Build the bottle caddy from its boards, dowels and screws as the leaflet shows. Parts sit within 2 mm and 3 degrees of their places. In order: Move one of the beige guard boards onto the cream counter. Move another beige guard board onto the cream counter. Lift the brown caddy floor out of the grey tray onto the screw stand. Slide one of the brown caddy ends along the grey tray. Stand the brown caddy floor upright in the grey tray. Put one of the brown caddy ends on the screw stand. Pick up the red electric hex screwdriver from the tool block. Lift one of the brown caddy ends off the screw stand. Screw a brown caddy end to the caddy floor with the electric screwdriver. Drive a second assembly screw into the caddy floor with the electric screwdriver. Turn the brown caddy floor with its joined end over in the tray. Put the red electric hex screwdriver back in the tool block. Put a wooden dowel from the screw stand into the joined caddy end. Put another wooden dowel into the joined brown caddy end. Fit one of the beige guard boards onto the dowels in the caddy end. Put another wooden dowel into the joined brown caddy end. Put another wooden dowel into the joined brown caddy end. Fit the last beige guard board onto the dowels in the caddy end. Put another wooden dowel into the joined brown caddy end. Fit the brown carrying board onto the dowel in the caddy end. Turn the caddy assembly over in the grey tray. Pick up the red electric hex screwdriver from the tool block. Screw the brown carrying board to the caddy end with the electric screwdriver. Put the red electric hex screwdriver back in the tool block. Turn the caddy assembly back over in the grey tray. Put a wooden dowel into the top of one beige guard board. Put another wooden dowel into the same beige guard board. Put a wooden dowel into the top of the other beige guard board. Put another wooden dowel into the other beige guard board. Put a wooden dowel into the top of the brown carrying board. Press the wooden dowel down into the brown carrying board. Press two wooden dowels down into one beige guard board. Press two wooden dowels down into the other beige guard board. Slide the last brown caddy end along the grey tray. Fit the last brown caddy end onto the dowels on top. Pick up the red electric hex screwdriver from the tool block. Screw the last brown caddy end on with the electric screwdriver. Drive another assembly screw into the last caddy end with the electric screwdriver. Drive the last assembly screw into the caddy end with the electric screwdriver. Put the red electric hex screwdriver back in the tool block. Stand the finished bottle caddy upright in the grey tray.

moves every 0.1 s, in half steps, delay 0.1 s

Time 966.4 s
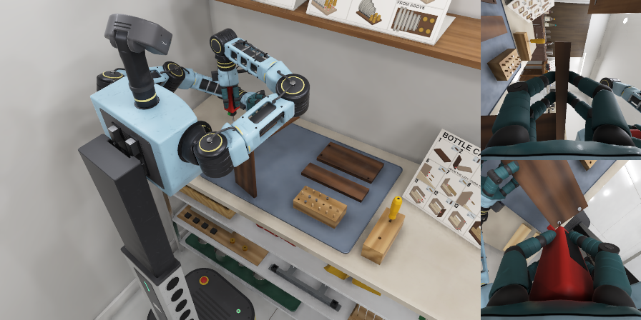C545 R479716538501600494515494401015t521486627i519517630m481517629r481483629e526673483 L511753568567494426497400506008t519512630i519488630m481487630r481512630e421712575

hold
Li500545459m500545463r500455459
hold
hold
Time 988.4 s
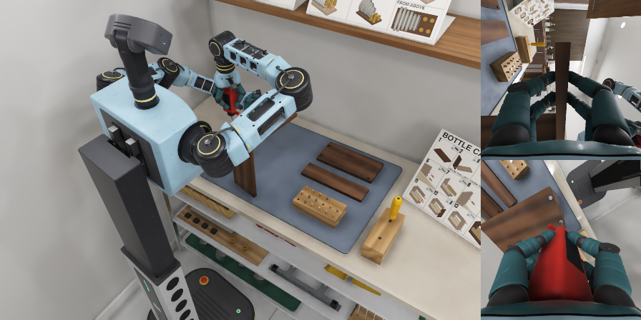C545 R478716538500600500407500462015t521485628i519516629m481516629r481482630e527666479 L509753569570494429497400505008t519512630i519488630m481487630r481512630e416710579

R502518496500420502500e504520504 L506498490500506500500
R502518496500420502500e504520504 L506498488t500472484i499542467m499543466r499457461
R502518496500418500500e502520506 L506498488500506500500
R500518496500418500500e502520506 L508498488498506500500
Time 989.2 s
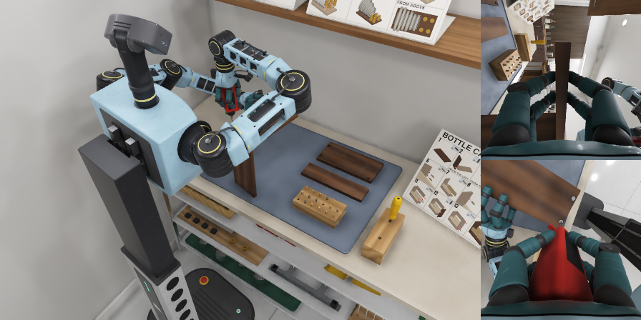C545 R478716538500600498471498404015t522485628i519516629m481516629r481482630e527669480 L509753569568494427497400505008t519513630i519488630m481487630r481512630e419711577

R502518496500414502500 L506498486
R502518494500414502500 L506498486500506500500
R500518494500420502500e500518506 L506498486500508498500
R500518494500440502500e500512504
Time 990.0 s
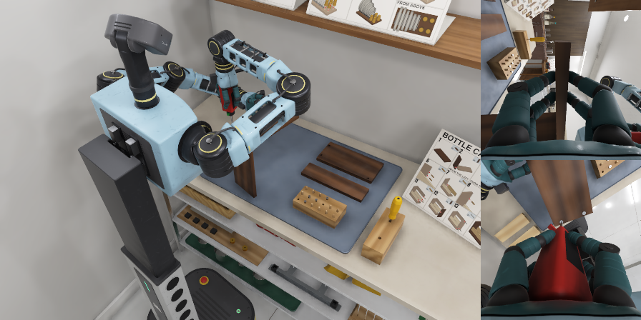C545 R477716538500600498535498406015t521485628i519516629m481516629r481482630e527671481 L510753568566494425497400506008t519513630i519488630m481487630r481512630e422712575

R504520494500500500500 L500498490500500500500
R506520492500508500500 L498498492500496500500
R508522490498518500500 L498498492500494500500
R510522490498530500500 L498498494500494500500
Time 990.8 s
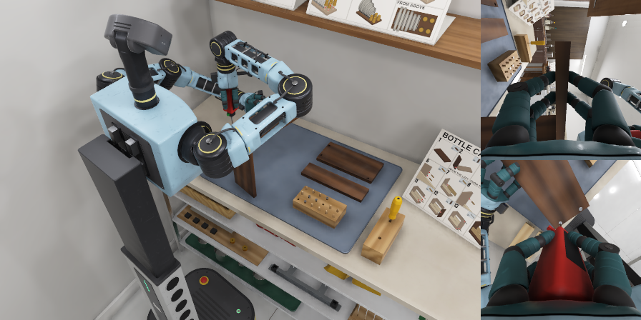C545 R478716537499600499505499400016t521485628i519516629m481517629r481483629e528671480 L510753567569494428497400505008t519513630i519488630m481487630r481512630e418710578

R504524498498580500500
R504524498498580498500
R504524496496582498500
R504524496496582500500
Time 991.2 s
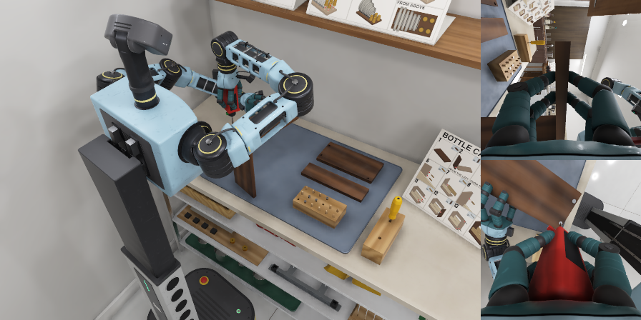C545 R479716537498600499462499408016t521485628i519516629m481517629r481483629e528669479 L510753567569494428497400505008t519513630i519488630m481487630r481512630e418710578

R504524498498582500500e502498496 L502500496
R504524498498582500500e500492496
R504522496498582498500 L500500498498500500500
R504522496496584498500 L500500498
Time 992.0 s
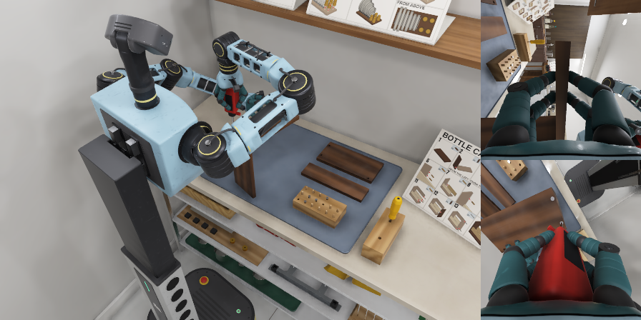C545 R480716536497600500404498474016t521484628i519516629m481517629r481483629e529666477 L511753567568494427497400505008t519513631i519488630m481487630r481512630e419711578

R502522496498584500500e500492496
R502522498498582498500e500492496 L498500500498500500500
R502522498498582498500e498492498
R502522498496578498500e498494500 Li499541467r499458462
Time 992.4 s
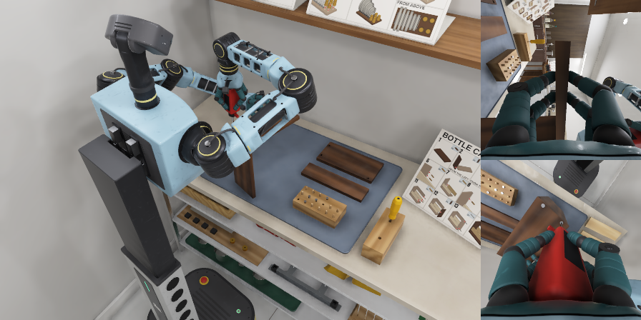C545 R480716536497600501402497519016t521485628i519516629m481517629r481483629e529664476 L511753567568494427497400505008t519513631i519488630m481487630r481512630e419711577

R502522498496558498500 Lm499542467r499458462
hold
L496500500
R504524498498510498500
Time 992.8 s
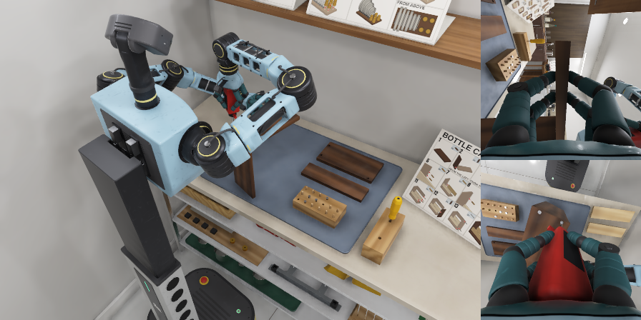C545 R480716536497600502410497544016t520484628i519516629m481517629r481483629e528662475 L511753566568494427497400505009t519513631i519488630m481487630r481512630e420711577

hold
hold
hold
R500524500498490498500
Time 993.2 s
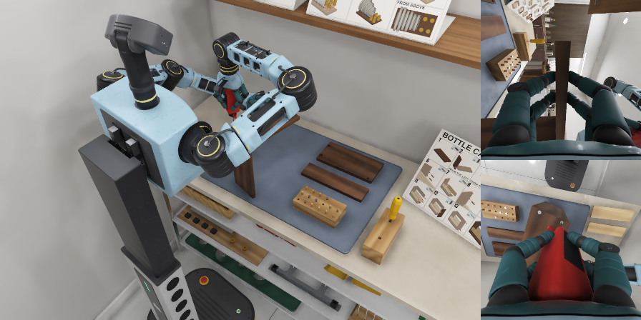C545 R480716536497600502411497545016t520484628i519516629m481517629r481483629e528662475 L511753566568494427497400505009t519513631i519488630m481487630r481512630e420711577

R498522502498470498500 L496500500500500500500
R496522502498450498500
R496522502498440498500 L498500500498502500500
R494522502498432498500e496516514 L500500500498502500500
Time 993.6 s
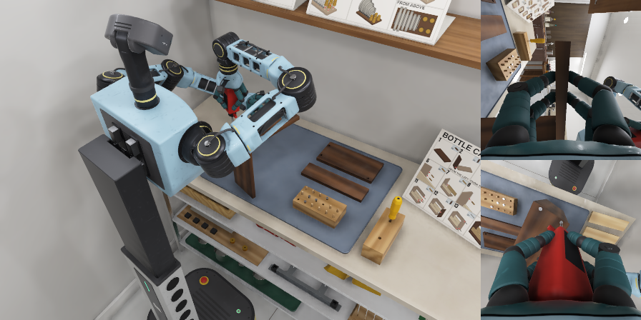C545 R479716536497600501404497527015t521485628i519516629m481517629r481482629e528663476 L511753566567494426497400505008t519513631i519488630m481487630r481512630e420711577

R494522502498428498500e496516514
R494520502498422498500e496516514 L500500496500502500500
R494520502498418500500e498520514
R494520502498414500500e498522514 L502500496500502500500
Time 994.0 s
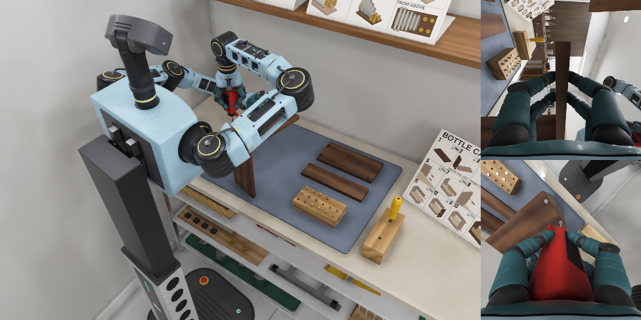C545 R478716537498600499401498487015t521485628i519516629m481516629r481482629e528665478 L511753567566494425497400505008t519513631i519488630m481487630r481512630e421711576

R496520500498412502500e500522512 L502500496498504500500
R496520500498410502500e500522510
R496520500500410502500e500522510 L502498496
R496520498500410502500e500520508 L502498494500502500500
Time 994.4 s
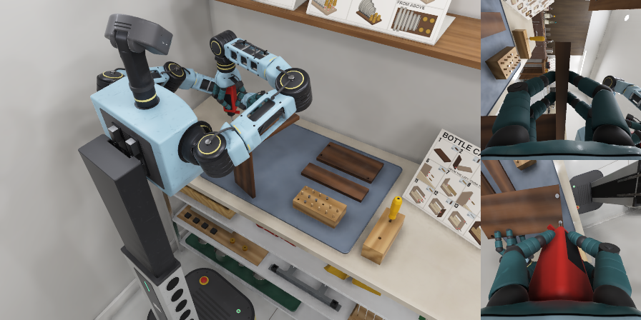C545 R478716538499600497419498442015t521485628i519516629m481516629r481482629e527667480 L511753567565494425497400506008t519513631i519488630m481487630r481512630e422712575

R494520498500408502500 L502498494500504500500
R494520498498406502500 Li499541467m499542466
R496520496498404502500
R496520496498404504500 L502498494500504500500
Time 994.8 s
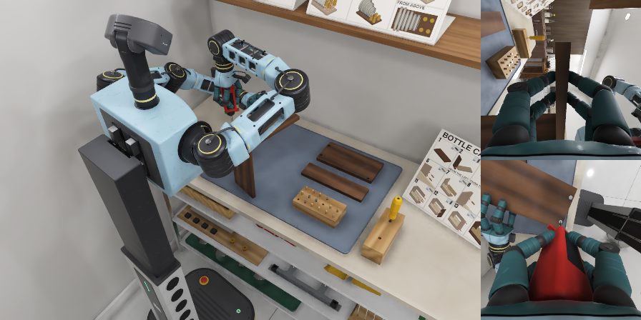C545 R477716538500600497451497413015t521485628i519516629m481516629r481482629e526668481 L511753567565494424497400506008t519513631i519488630m481487630r481512630e423713574

R496520496498404504500e502518504
R496520494498404504500 L502498492500506500500
R496520494498408502500
R496520496498432502500 L500502492498504502500
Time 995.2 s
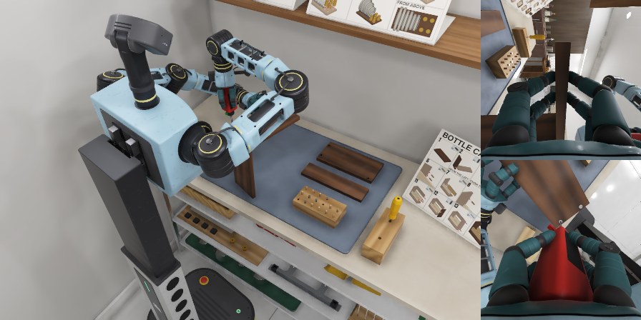C545 R477716538502600496509496400015t521485628i519517629m481516629r481482629e526670483 L511753566564494423497400505008t519513630i519488630m481487630r481512630e424713573

L500506494496502504500
L498508496494502504500
L498510496494502506500
L498512494494502506500
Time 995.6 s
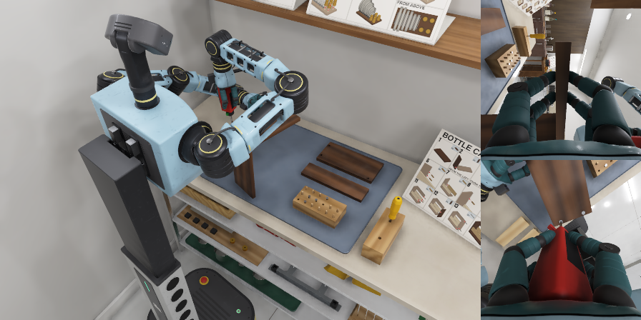C545 R477716538503600497529496405015t521485628i519517629m481516629r481482629e525671483 L512754566563494423499400507008t519513631i519488630m481487630r481512630e425715571

R498522496498494504500 L496512494494502508500e536542440
Lt500471483i499541467m499543465r499457461e534540440
L496506492
Le508512486
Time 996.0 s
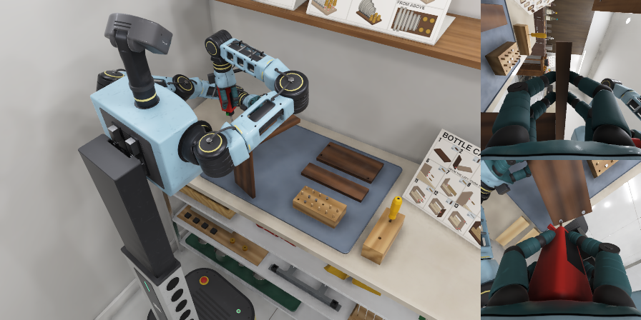C545 R477716538503600497530497405015t521485628i519516629m481516629r481482629e526671483 L512756566564494423503401510008t519513631i519488630m481487630r481512630e430719564

R498522498
hold
hold
hold
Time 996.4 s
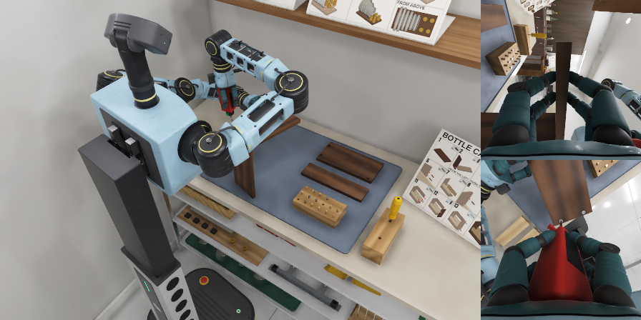C545 R476716538503600497530496405015t521485628i519516629m481516629r481482629e526671483 L512756566564494423503401510008t519513631i519488630m481487630r481512630e431721562

R498522498498504502500 L494502492e494490520
R498522498498514502500 Le488478530
R500522498498530504500 Le486474536
R500522500498546504500 L492500494500500500500
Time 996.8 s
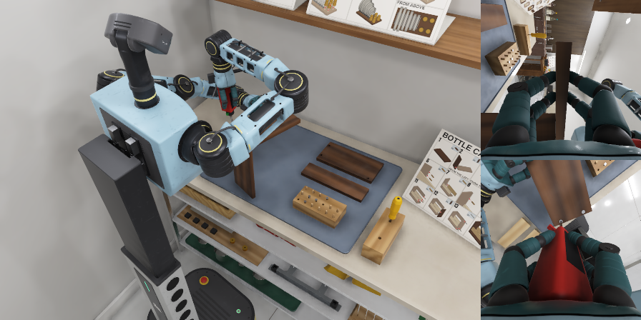C545 R476716538503600497525496403015t521485628i519516629m481516629r481482629e525670483 L512756566564494423502401510008t519513631i519488630m481487630r481512630e430719564

R502522500496566504500
R502522502496584502500 L494502496498498502500
R504522502496596502500e504502496
R504522502498602502500e506498492
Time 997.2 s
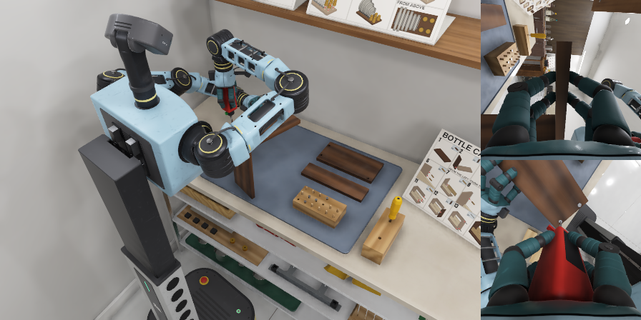C545 R477716538501600496486496401015t521485628i519516629m481517629r481482629e526670483 L512755565564494424502401510008t519513631i519488630m481487630r481512630e427715569

R504522500498604502500e508498490
R504522500498606502500e508500490
R504520498496606502500e508500490 L492506500500500502500
R504520498496606502500e508500490 Lt500470482i499540468
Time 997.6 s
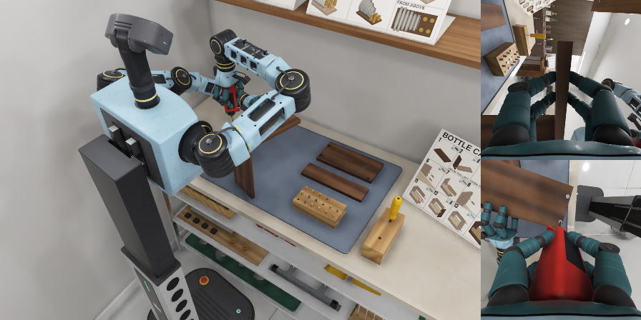C545 R478716538499600496440496420015t521485628i519516629m481517629r481482629e526668482 L512755565564493424502401510008t519514631i519489630m481487630r481512630e427714570

R504520498496602500500e508498488 L492504502500500500500
R502520498498596500500e508498488 L492502502
R502520496498588502500e506498490 L492500500502500498500
R500520496498582502500 L492500502
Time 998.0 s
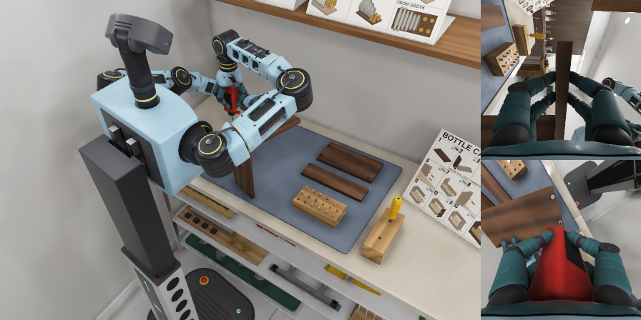C545 R479716538496600497404496472015t521485628i519516629m481517629r481482629e527666480 L512755565564493423501400510008t519514631i519489630m481488630r481512630e427714570

R500520496496578502500 L492498502502500498500
R500520498496576500500 L492498502
R500520498496572500500 L492498502502498498500
R500520498498568500500 L492498502502498498500
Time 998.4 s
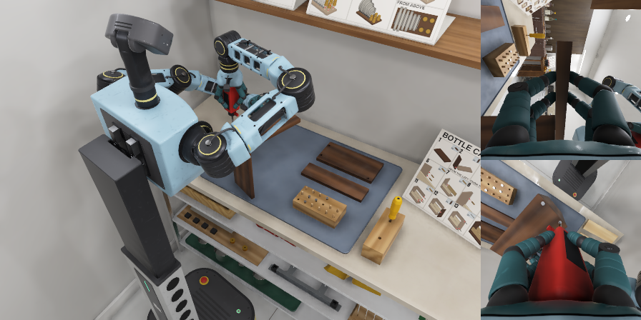C545 R479716538495600498401495514016t520485628i519516629m481517629r481483629e528665478 L512754565564494423500400508008t519513631i519489630m481487630r481512630e427713571

R500520496498562500500e504496492 L492496502502500498500
R500520496498556500500e504494492 L492496502502500498500
R500520498498544500500 L492496504
L492496504502498498500
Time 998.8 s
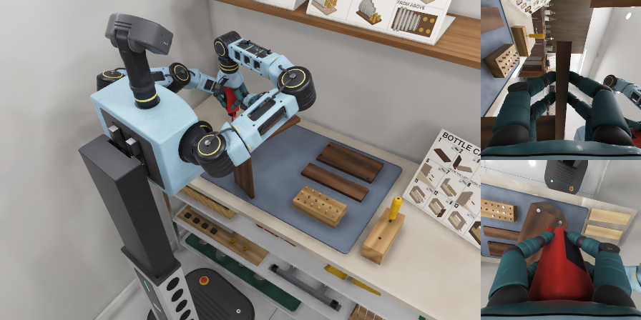C545 R479716537495600500411495545016t520485628i519516629m481517629r481483629e528663477 L512753565563494423498400506008t519513631i519488630m481487630r481512630e426711572

R500520500498518500500
L494498506500498498500
hold
hold
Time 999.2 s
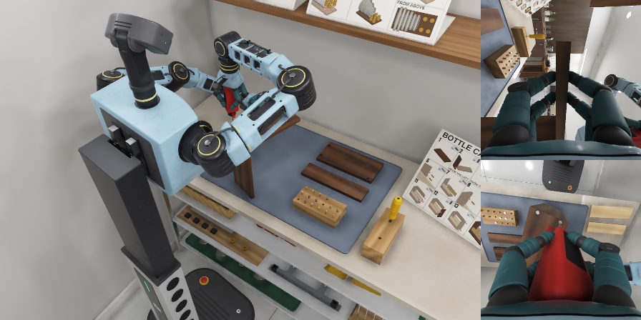C545 R479716537495600500414495550016t520485628i519516629m481518629r481483629e528662477 L512753565564494423498400506008t519513631i519488630m481487630r481512630e426710573

hold
hold
hold
hold
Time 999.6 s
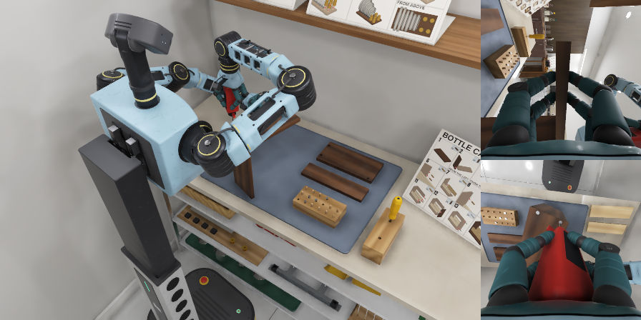C545 R479716537495600500414495551016t520485628i519516629m481517629r481483629e528662476 L512753565564494423497400506008t519513631i519488630m481487630r481512630e426711573

hold
hold
R500520500498516500500
R500520498498524500500
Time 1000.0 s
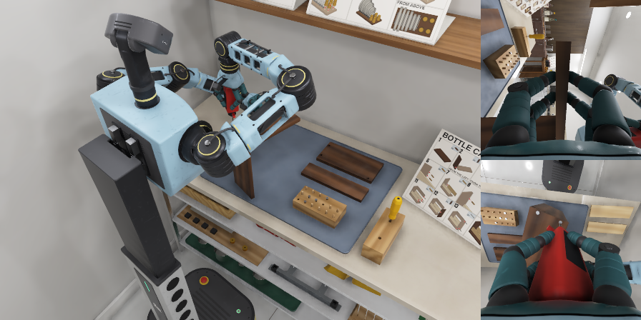C545 R479716537494600500414495551016t520485628i519516629m481517629r481483629e528662476 L512753565564494423497400506008t519513631i519488630m481487630r481512630e426711573

R500520498498532500500
R500520498498534500500
R500520498498536500500 L494498504
R500520498498536500500
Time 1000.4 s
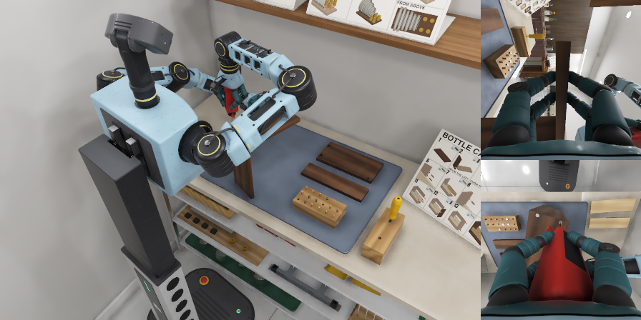C545 R479716537494600501421495561016t520484628i519516629m481518629r481483629e528662476 L512753565564494423498400506009t519513631i519488630m481487630r481512630e426711573

R498498502500496500500 L498498500
L498498502498498500500
L496498502
hold
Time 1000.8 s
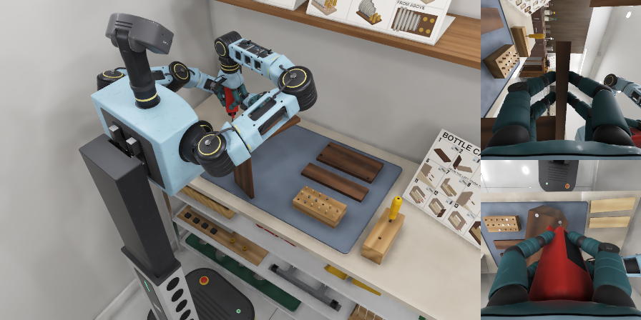C545 R479716537494600501420495560016t520485628i519517629m481518629r481483629e528662476 L512753565564494423498400506008t519513631i519488630m481487630r481512630e426710573

hold
hold
hold
hold
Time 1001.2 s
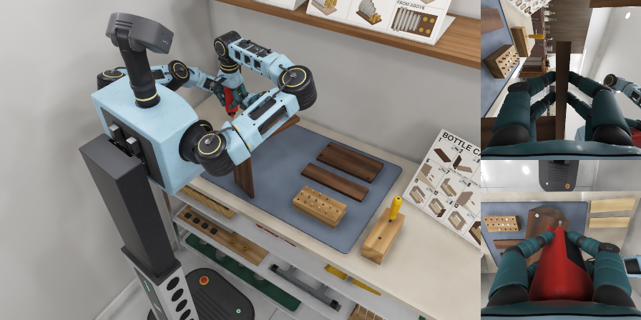C545 R479716537494600500420495560016t520485628i519517629m481518629r481483629e528662476 L512753565564494423498400506009t519513631i519488630m481487630r481512630e425710574

R500496498500496500500
R498494498500490500500
hold
R496492498
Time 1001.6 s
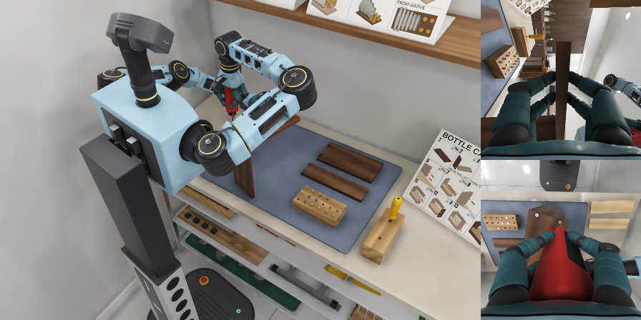C545 R479716537494600500418495557016t520485628i519517629m481517629r481483629e528662476 L512753565564494423498400506008t519513630i519488630m481487630r481512630e425710573

R498484496502498500500
R498474494502494500500
R504474486502478500500 L496498498500498500500
R510482478502458498500e508498486 L492498500500496500500
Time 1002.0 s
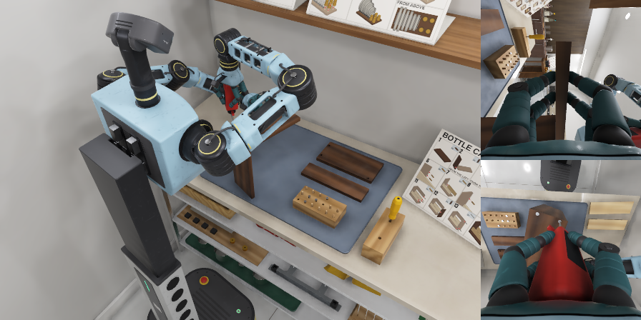C545 R479713537495600501417495555016t520485628i519517629m481517629r481483629e528662476 L512753565564494423498400506008t519513630i519488630m481487630r481512630e425710574

R516490470502444496500e512504482 L488498502500492500500
R518496466502436496500e514506478 L484496504500490500500
R516498466502434496500 L480496506500488500500
R516498466500434496500 L478496510500486500500
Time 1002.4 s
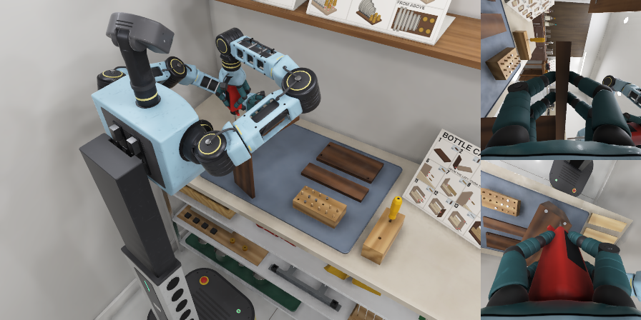C545 R482712533496600500403496525016t520485628i519517629m481517629r481483629e530662472 L511753566567494426498400506008t519513630i519488630m481487630r481512630e422708576

R516498466500434494500 L476498510498486498500
R518498466502434494500 L476498510498486498500
R518498466502436496500 L478498508500486500500
R516498468502442496500e514508474 L480498506500486500500
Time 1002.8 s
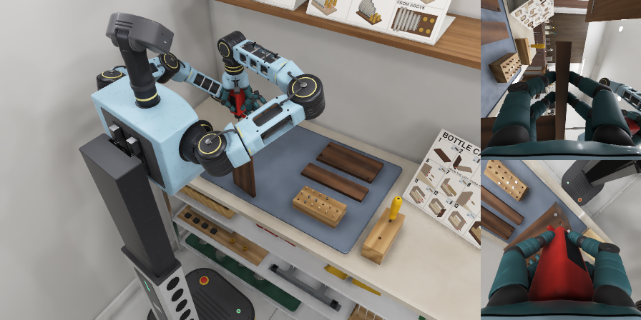C545 R485712527499600500401499486016t520485628i519517629m481517629r481483629e533664468 L507753569573493432497400506008t519513630i519488630m481487630r481512630e416705581

R512502476500454496500e510506482 L482498504500490500500
R506508482500468496500e506506490 L486498502
R502508490e504506496 L492498500500496500500
R500504494
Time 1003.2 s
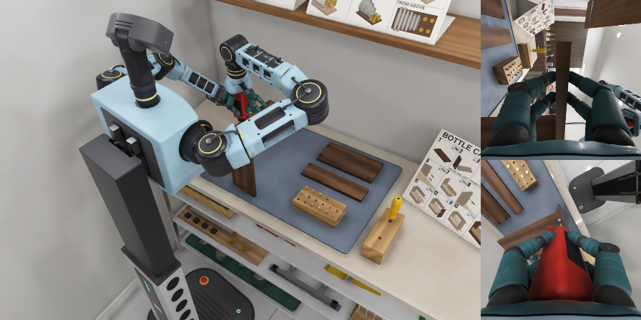C545 R488713524500600501408501461016t520485628i519517629m481517629r481483629e535666464 L505753570577494436497400505008t519513630i519488630m481487630r481512630e412703584

R500500496500498500500 L498498498498500500500
hold
hold
hold
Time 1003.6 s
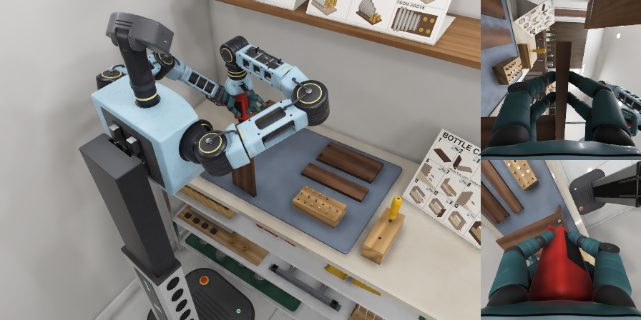C545 R488713523500600501409501459016t520485628i519517629m481517629r481483629e535666464 L505753570577494436497400506008t519513630i519488630m481487630r481512630e411703584

hold
hold
Rt498528484i500456465r500544466
hold
